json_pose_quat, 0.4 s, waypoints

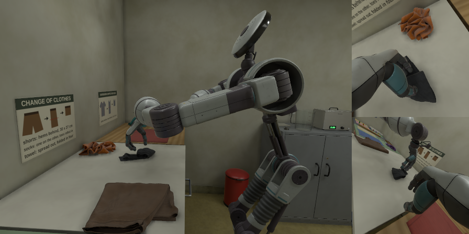R 550 -343 945, 24 25 -94, 67 65 35, 46, tips 22 25 153, 30 91 154, 6 91 154. L 710 -93 914, -34 -11 -93, -89 -28 36, 51, tips 22 -22 153, 30 -94 154, 5 -94 154. Base. Camera 429 1073 1291, 5 -99 -16, -100 -5 2
{"right": {"position": [0.550, -0.343, 0.945], "rotation": [0.064, 0.382, 0.907, 0.163], "gripper": 0.046, "thumb": [0.022, 0.025, 0.153], "index": [0.030, 0.091, 0.154], "middle": [0.006, 0.091, 0.154]}, "left": {"position": [0.710, -0.093, 0.914], "rotation": [0.148, 0.793, -0.582, -0.104], "gripper": 0.051, "thumb": [0.022, -0.022, 0.153], "index": [0.030, -0.094, 0.154], "middle": [0.005, -0.094, 0.154]}, "base": [0.000, 0.000, 0.000]}

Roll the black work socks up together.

{"right": {"gripper": 0.045, "index": [0.029, 0.092, 0.154]}, "left": {"position": [0.692, -0.097, 0.930], "rotation": [0.050, 0.804, -0.591, -0.031], "thumb": [0.021, -0.022, 0.153], "middle": [0.006, -0.094, 0.154]}}
